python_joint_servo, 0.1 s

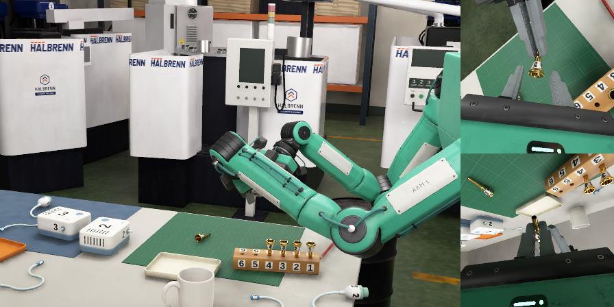R joints 22 15 -15 111 42 -83 -20, 619 -112 166, 47 55 -69, -76 65 0, 8. L joints 48 2 -33 72 69 -92 74, 648 -71 172, -16 -68 -71, -58 65 -49, 42. Torso joints 752. Base. Camera 528 1440 647, 11 -97 -24, -99 -12 3
right.servo_j([0.380, 0.253, -0.270, 1.934, 0.727, -1.453, -0.355])
right.gripper.move(0.008)
left.servo_j([0.836, 0.039, -0.581, 1.253, 1.198, -1.610, 1.300])
left.gripper.move(0.042)
torso.move(0.752)
base.move(0.000, 0.000, 0.000)

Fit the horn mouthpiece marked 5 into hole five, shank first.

right.gripper.move(0.000)
left.servo_j([0.831, 0.035, -0.584, 1.249, 1.194, -1.603, 1.297])
